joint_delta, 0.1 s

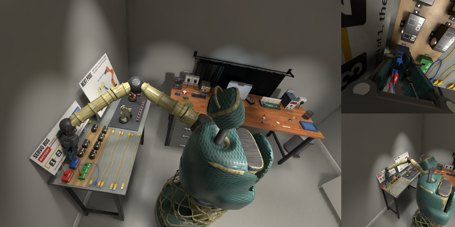R joints 108 24 55 75 -53 -60 -49, 909 -73 90, 2 26 -97, -100 9 0, 13. Torso joints 663. Base. Camera 402 508 1140, -10 -71 -70, -99 -1 15

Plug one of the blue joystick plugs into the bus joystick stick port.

R499501498504499504501487 B500500500
